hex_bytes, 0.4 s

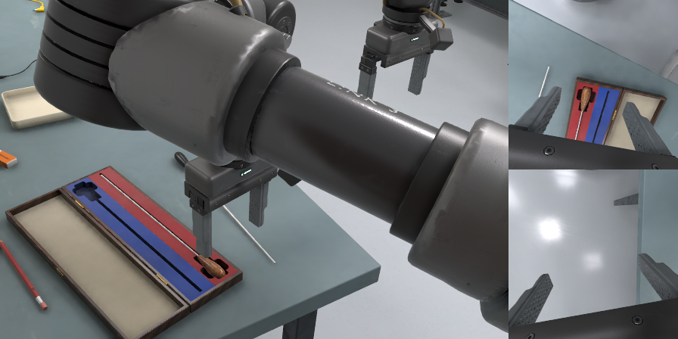R 234 471 865, 0 100 0, -79 0 -61, 110. L -12 529 598, 0 100 0, -73 0 -69, 80. Camera 1448, 2 58 81, 100 -3 0

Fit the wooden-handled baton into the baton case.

done
